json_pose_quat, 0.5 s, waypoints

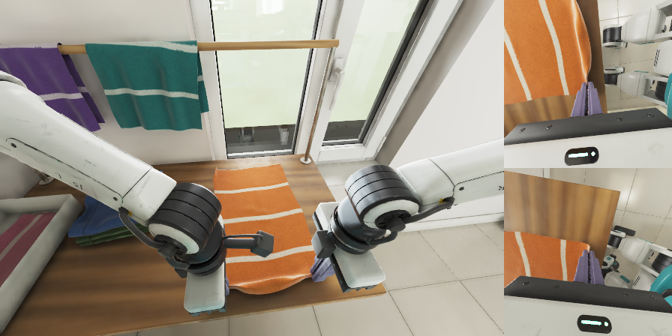R 305 -141 27, 1 5 -100, -99 -12 -1, 3. L 280 61 26, 2 -4 -100, -99 -12 -1, 3. Base. Head 0 42. Camera 154 0 467, 74 0 -67, 0 -100 0
{"right": {"position": [0.305, -0.141, 0.027], "rotation": [0.021, -0.749, 0.662, 0.014], "gripper": 0.003}, "left": {"position": [0.280, 0.061, 0.026], "rotation": [0.010, 0.749, -0.662, 0.022], "gripper": 0.003}, "base": [0.000, 0.000, 0.000], "head": [0.000, 0.734]}

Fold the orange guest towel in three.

{"right": {"position": [0.295, -0.143, 0.076], "rotation": [0.023, -0.749, 0.662, 0.015], "gripper": 0.000}, "left": {"position": [0.270, 0.061, 0.076], "rotation": [0.013, 0.749, -0.662, 0.026], "gripper": 0.000}, "head": [-0.002, 0.733]}
